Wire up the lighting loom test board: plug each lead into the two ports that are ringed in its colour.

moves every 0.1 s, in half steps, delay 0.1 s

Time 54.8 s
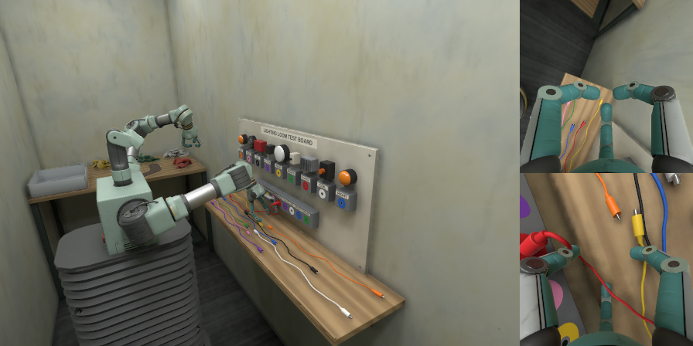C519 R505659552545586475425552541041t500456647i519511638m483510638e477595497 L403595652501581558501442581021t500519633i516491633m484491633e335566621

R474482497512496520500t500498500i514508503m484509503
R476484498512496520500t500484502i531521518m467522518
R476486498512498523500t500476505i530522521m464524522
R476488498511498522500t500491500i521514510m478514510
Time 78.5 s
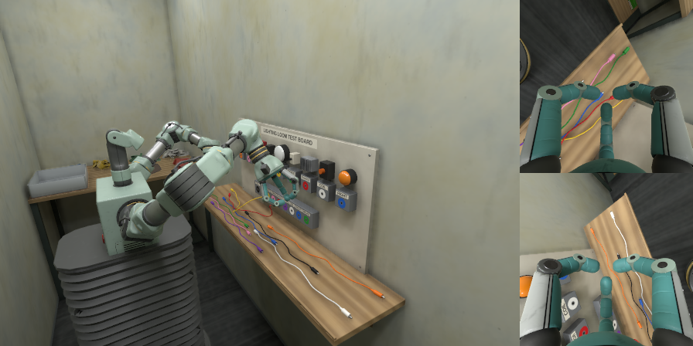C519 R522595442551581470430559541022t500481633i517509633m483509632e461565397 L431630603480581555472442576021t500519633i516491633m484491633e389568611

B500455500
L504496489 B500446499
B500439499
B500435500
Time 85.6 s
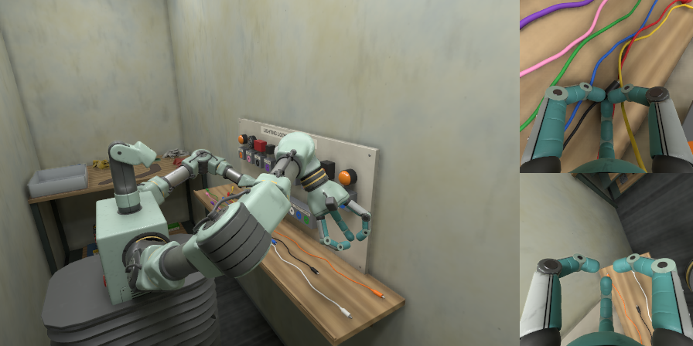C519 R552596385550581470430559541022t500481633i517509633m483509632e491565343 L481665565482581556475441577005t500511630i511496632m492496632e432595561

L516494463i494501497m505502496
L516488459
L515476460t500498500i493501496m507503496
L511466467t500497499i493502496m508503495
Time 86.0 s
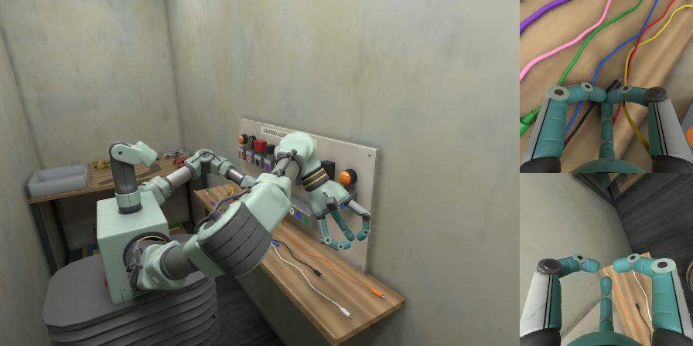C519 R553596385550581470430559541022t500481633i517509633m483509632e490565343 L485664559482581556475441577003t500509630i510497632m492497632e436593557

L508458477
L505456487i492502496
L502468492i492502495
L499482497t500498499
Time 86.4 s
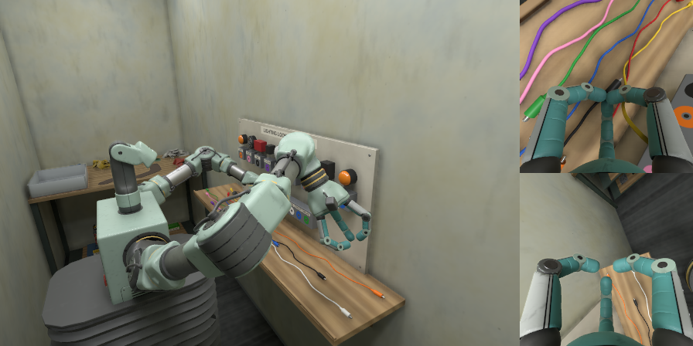C519 R552596385550581470430559541022t500481633i517509633m483509632e490565342 L486657556482581556474441577002t500508630i510497632m492497632e437589555

hold
hold
hold
L489498499
L478496495500504500500
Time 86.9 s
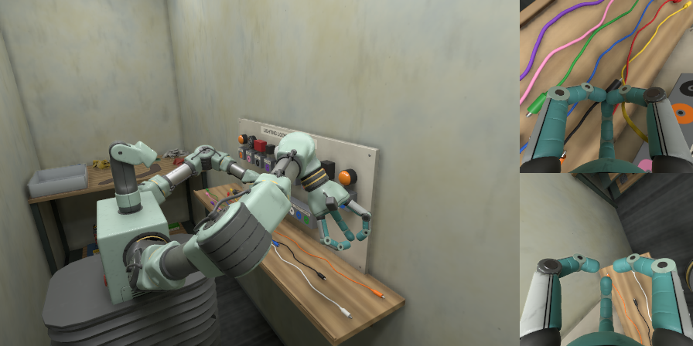C519 R553596385550581470430559541022t500481633i517509633m483509632e490565343 L486656555482581556475441577002t500508630i510497632m492497632e437588555

L461494488500508500500
L446492482500512500500
L430490478500516500500
L422486476500518500500
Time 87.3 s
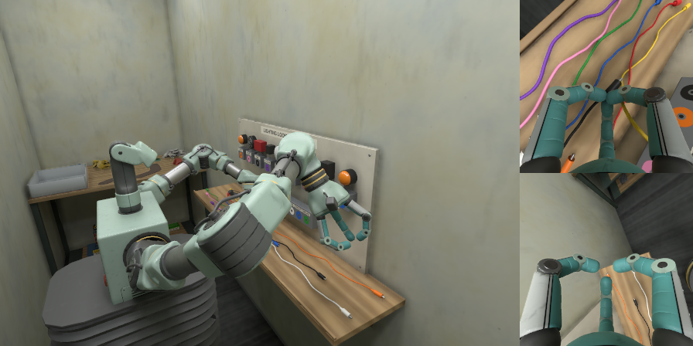C519 R553596385550581470430559541022t500481633i517509633m483509632e490565343 L480656553485581557478441578002t500508630i510497632m492497632e432586558

L427478478500524500500
L441468486502528501500
L462454495502534501500
L478444502502538501500
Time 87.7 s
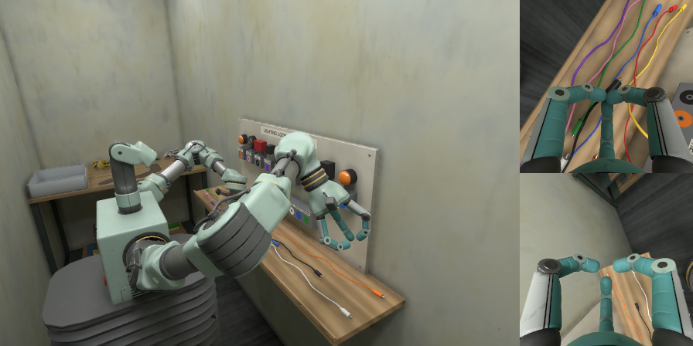C519 R552596385550581470430559541022t500481633i517509633m483509632e490565343 L468652550494580559491440580002t500508630i510497632m492497632e423582562

L490436506502540501500
L495436509502542501500
L497438514502542501500
L498442520503542499500
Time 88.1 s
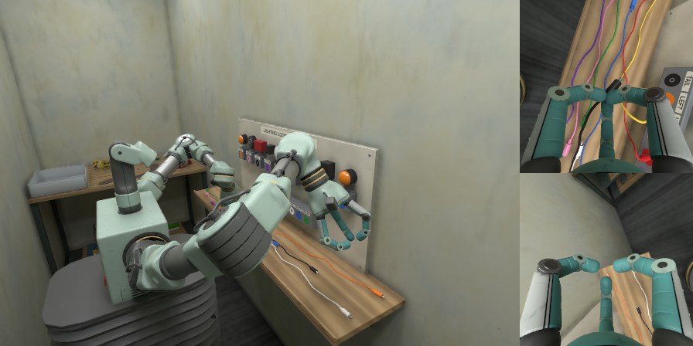C519 R552596385550581470430559541022t500481633i517509633m483509632e490565343 L467641551509580560511439579002t500508630i510497632m492497632e412575564

L501452528503542499500
L502464538503542499500
L505478549501542498500
L507490558501542498500
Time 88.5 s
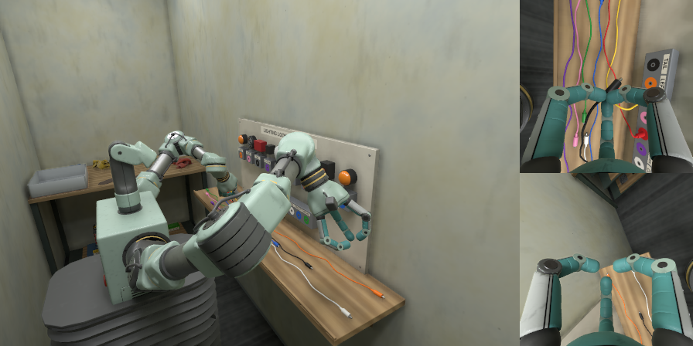C519 R552596385550581470430559541022t500481633i517509633m483509632e491565343 L468633556524579557531438572002t500508630i510497632m492497632e399575568

L508496564501542498500
L507500566503542499500
L508506564504544497500
L509512562502544496500
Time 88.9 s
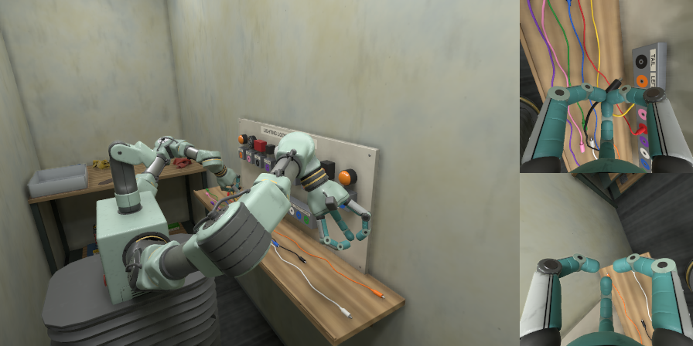C519 R552595385550581470430559541022t500481633i517509633m483509632e491565343 L470633567538578549548438562002t500508630i510497632m492497632e385583574

L512518557502544496500
L517522553501542498500
L526524544502538496500
L532522538501534498500
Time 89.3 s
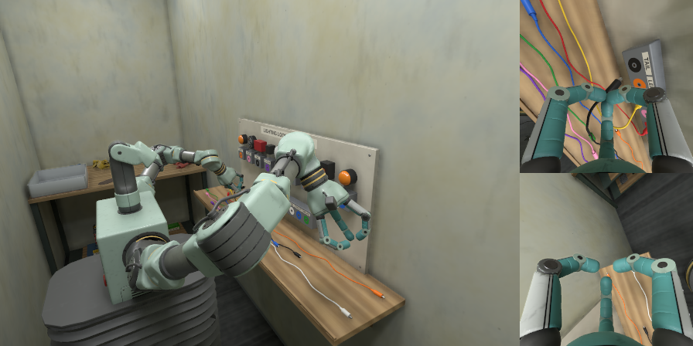C519 R552595385550581470430559541022t500481633i517509633m483509632e491565343 L473637577551577538562437546002t500508630i510497632m492497632e376593577

L536518531501526498500
L532512524501520498500
L524506515
L514502508
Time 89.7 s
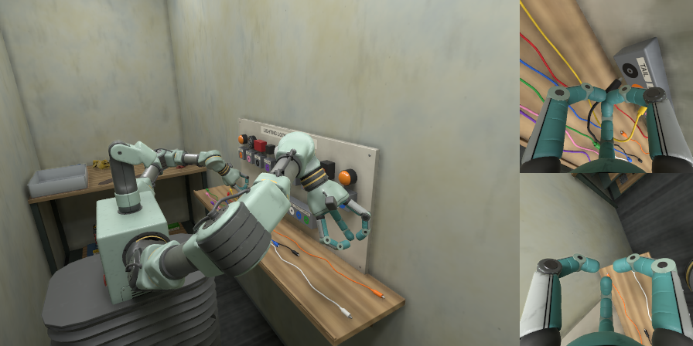C519 R552596385550581470430559541022t500481633i517509633m483509632e491565343 L480640582557577530568436536002t500508630i510497632m492497632e377596577

L508498502
L504498500500502500500
hold
hold
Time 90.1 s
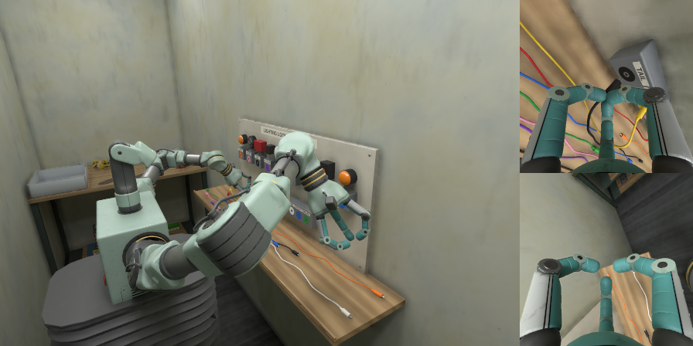C519 R552595385550581470430559541022t500481633i517509633m483509632e491565343 L482640583558576529568436535002t500508630i510497632m492497632e378596577

L498498499
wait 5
L499498497
hold
hold
L498496499
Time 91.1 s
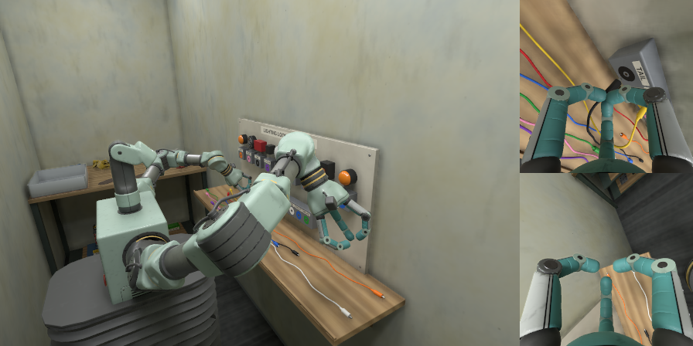C519 R552595385550581470430559541022t500481633i517509633m483509632e491565343 L482641583558577529568436534002t500508630i510497632m492497632e378596577

hold
L500496500
L510496503
L517496507500502500500
L519500506
L515506501
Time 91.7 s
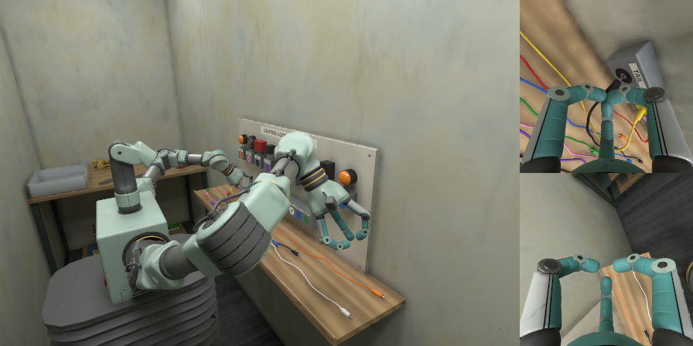C519 R552595385550581470430559541022t500481633i517509633m483509632e491565343 L484641584558577528569436534002t500508630i510497632m492497632e380596577

L511508497
L509508496
L508504498
L506500501
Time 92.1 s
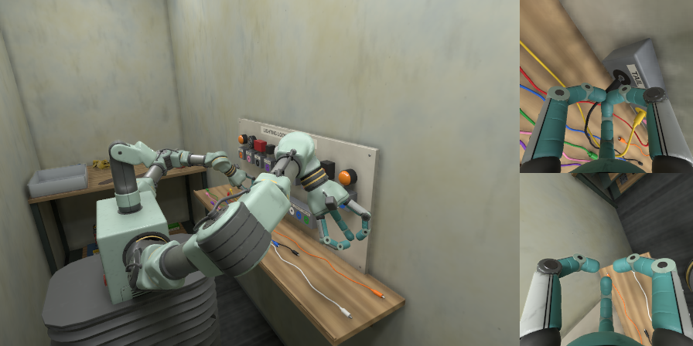C519 R552595385550581470430559541022t500481633i517509633m483509632e491565343 L486642583558577528569436534002t500508630i510496632m492497632e383596577

L504494505
L505492507t500497499i491503494m509504493
Li490504494m510505493
L504494505t500496498i489505492m511506491
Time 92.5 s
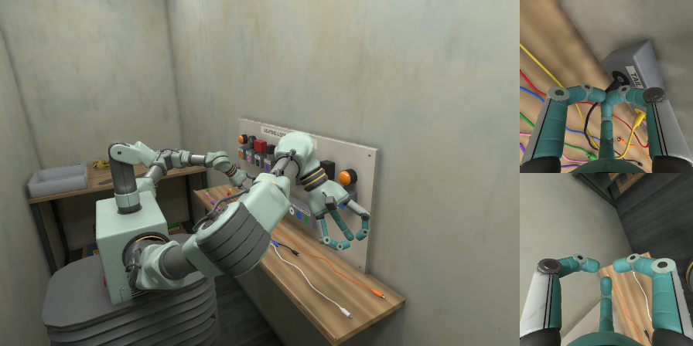C519 R552595385550581470430559541022t500481633i517509633m483509632e491565343 L487642584558577528569436534001t500507629i509496632m492496632e383596577

hold
Lt500496498m512506491
hold
hold
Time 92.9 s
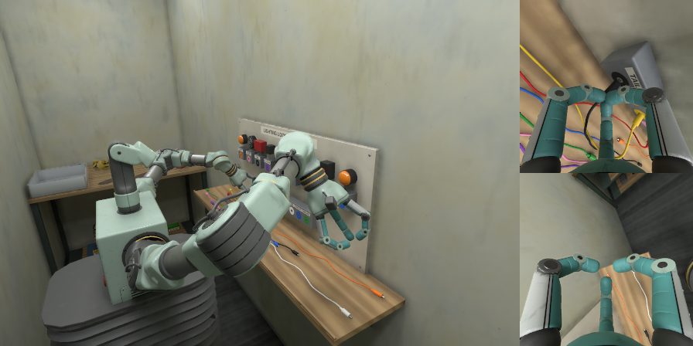C519 R552595385550581470430559541022t500481633i517509633m483509632e491565343 L487642584558577528569436534001t500507629i509495632m492496632e383596577

L509496505
L514496508m512507491
L521494512e523490496
L526492514
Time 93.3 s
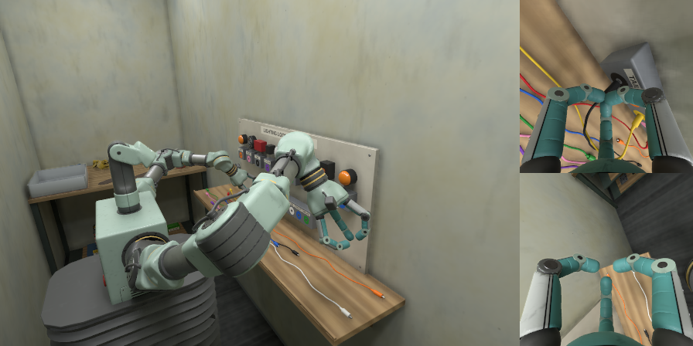C519 R552595385551581470431559541022t500481633i517509633m483509632e491565343 L488642585557577528569436534001t500505629i509494632m492495633e385596577

L525492513
L518498508
L504498502
L493500496
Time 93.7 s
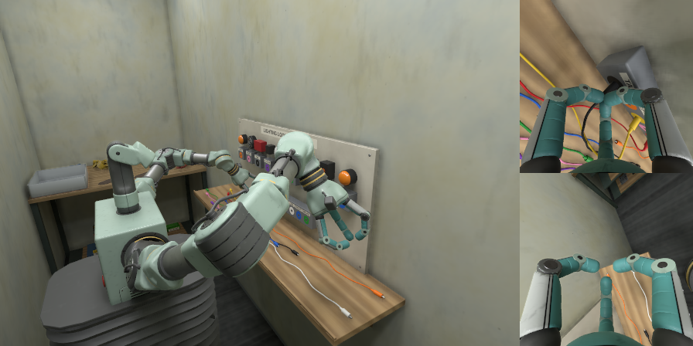C519 R552595385551581470430559541022t500481633i517509633m483509632e491565343 L489642585557577528569436534002t500505629i509493632m492494633e386595577

L491500495
hold
hold
hold
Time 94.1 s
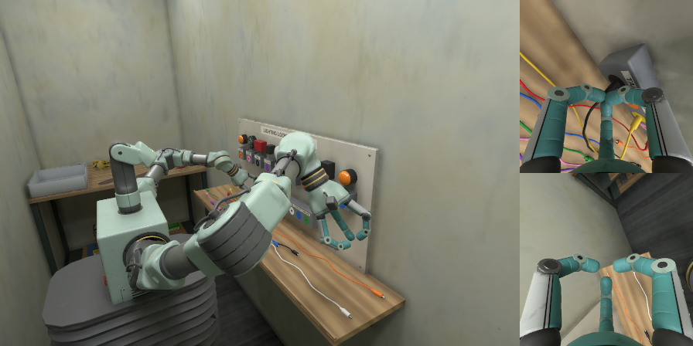C519 R553596385550581470430559541022t500481633i517509633m483509632e491565343 L489642585558577528569436534001t500506629i509495632m492496633e384595577

Lt500498499i490505493m510505492
Lt500504501i497501496m503501496
Lt500510503i504496499m494496499
Lt500512503i507495500m491494500
Lt500511503i508494501m491493501
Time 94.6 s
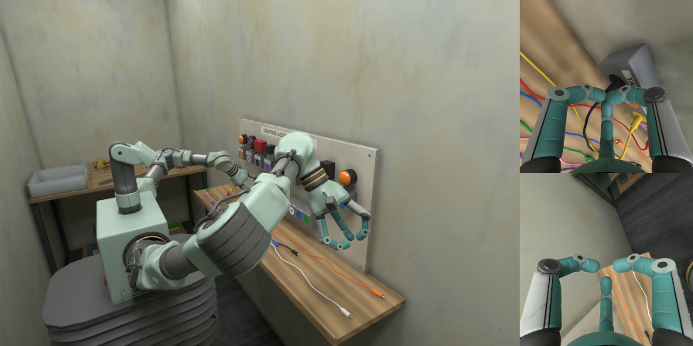C519 R552595385550581470430559541022t500481633i517509633m483509632e490565343 L489642585558577528569436534007t500512630i511495631m490495631e384595577

Li505497501m494496501
Lt500503501m498499500
hold
hold
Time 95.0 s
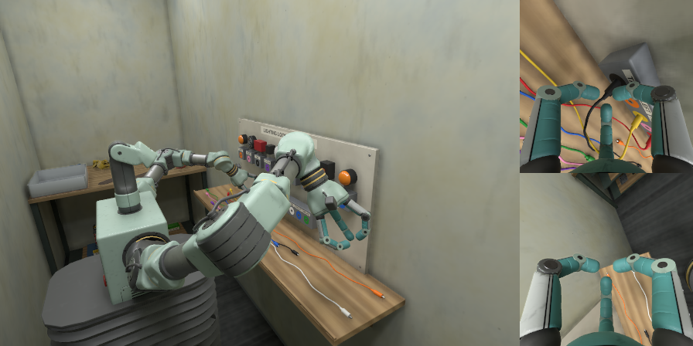C519 R552595385550581470430559541022t500481633i517509633m483509632e490565343 L488642585558577528569436534022t500518632i517491632m483490632e384595577

L498496499t500503502
L493492496
L486488492
L478480486
L469472481t500499499
L467464473500496500500
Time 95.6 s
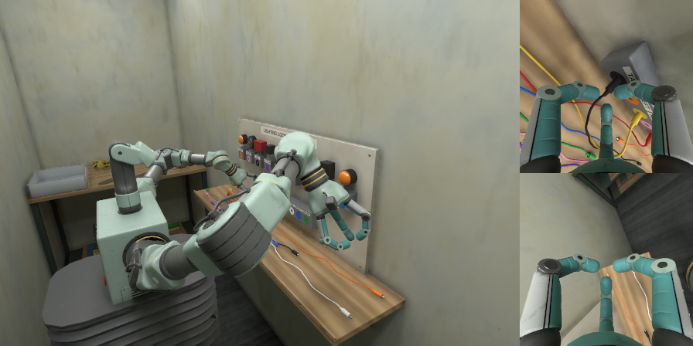C519 R552596385550581470430559541022t500481633i517509633m483509632e490565343 L487641584558577528569436534024t500521634i517491632m483491632e382595577

L472462464500490500500
L487466454500482500500t500499500
L502474446499472502500
L515482440499466502500
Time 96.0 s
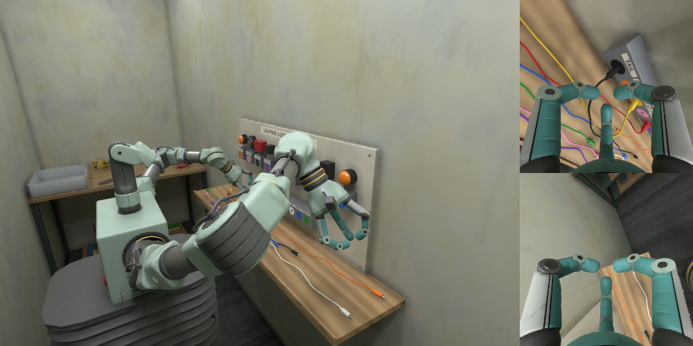C519 R552595385550581470430559541022t500481633i517509633m483509632e490565343 L482634577556576532566435539023t500519633i517491632m483491632e382591576

L521490436499460502500
L527492435499458502500e600444468
L529494434499458502500
L534494434499458502500
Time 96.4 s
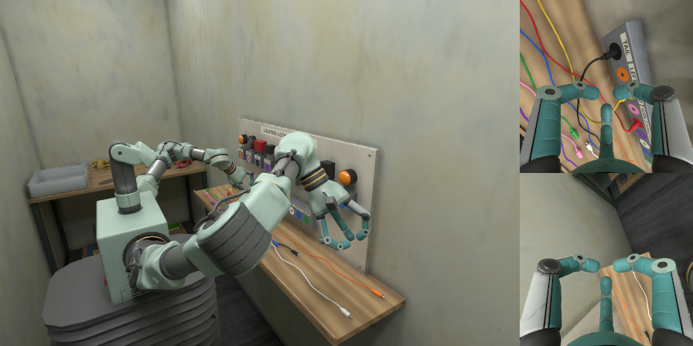C519 R552595385550581470430559541022t500481633i517509633m483509632e491565343 L486633566546577544555437554022t500519633i517491632m483491632e398581571

L534498434499458502500
L536498435499458502500
L536498435497456501500
L535496437497456501500
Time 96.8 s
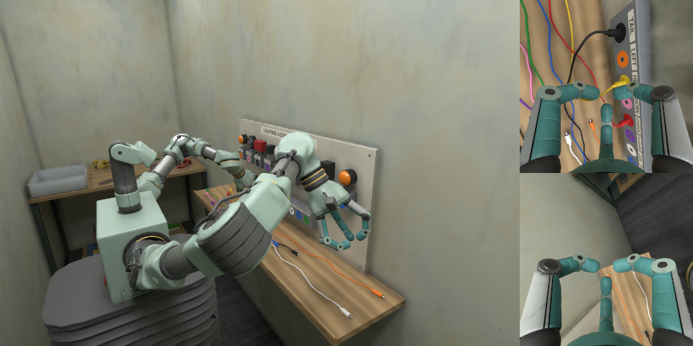C519 R553596385550581470430559541022t500481633i517509633m483509632e491565343 L492633555532578554540437567022t500519633i517491632m483491632e418574561

L535496437497456501500
L535496437498458499500
L536498438498458499500
L536498438498458499500
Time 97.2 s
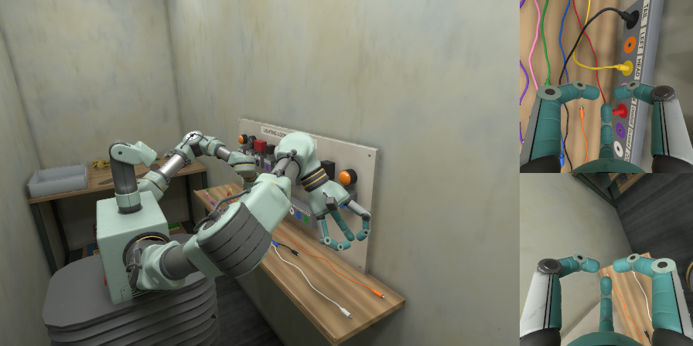C519 R553596385550581470430559541022t500481633i517509633m483509632e490565343 L497632545518579559523439575022t500519633i517491632m483491632e430572551

L535498440497458501500
L533500440497458501500
L533504443497458501500
L531512448498458499500
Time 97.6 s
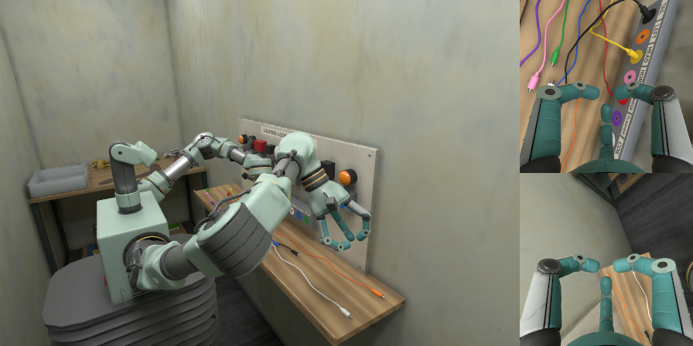C519 R553596385550581470430559541022t500481633i517509633m483509632e490565343 L504633533500580560500440580022t500519633i517491632m483491632e447572534

L527524455498458499500
L519538465498458499500
L514550474498458499500
L513558480498462499500
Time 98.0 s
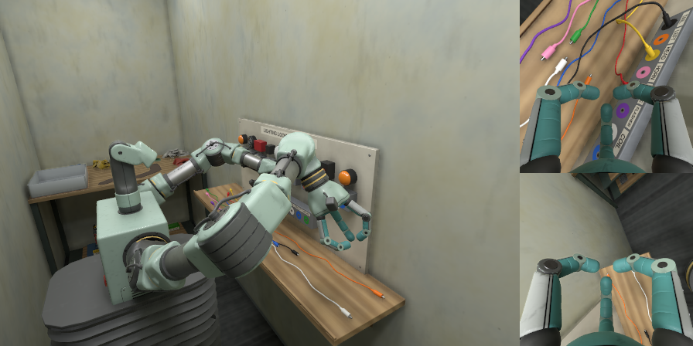C519 R553596385550581470430559541022t500481633i517509633m483509632e490565343 L509638525485580557479441578022t500519633i517491632m483491632e457579522

L512562482498466499500
L511560483498472499500
L508554486500480500500
L504540489501488498500
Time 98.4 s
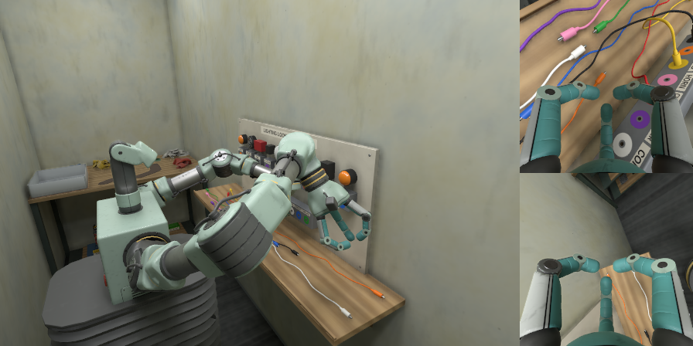C519 R553596385550581470430559541022t500481633i517509633m483509632e490565343 L511649521473581552463441572022t500519633i517491632m483491632e463588517

L501526494501494498500
L500512496
L498506499
L498502499
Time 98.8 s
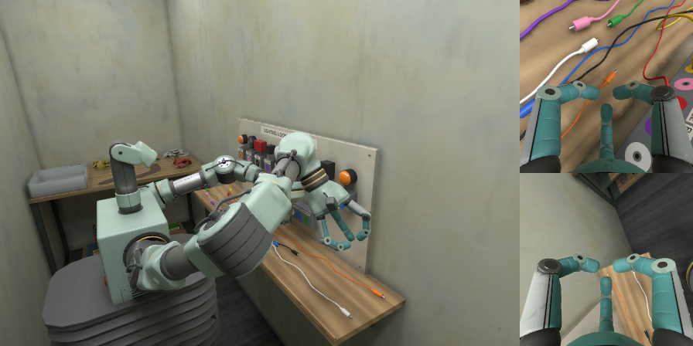C519 R552596385550581470430559541022t500481633i517509633m483509632e490565343 L512654520471581552460441570022t500519633i517491632m483491632e465592516

hold
hold
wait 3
L495498502
L494498503
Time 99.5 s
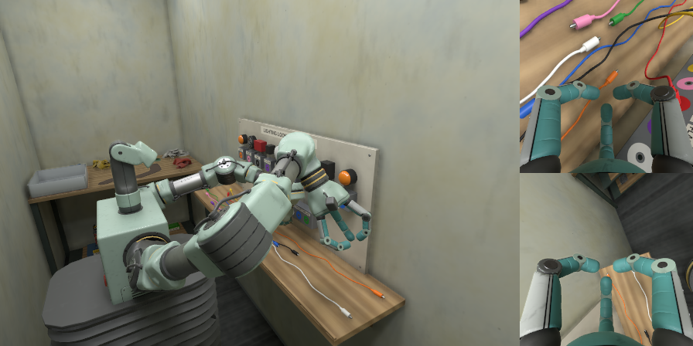C519 R553596385550581470430559541022t500481633i517509633m483509632e490565343 L512654520472581552460441570022t500519633i517491632m483491632e465592516

hold
hold
hold
L494502506
L492510514
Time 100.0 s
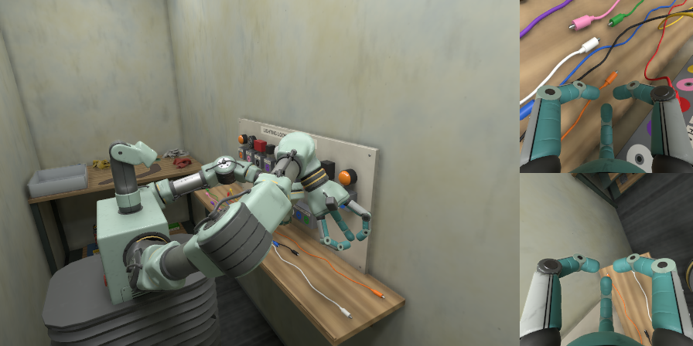C519 R553596385550581470430559541022t500481633i517509633m483509632e490565343 L512654520472581552460441570022t500519633i517491632m483491632e464592516

L487520527
L484528537
L484532537500502500500
L488532530
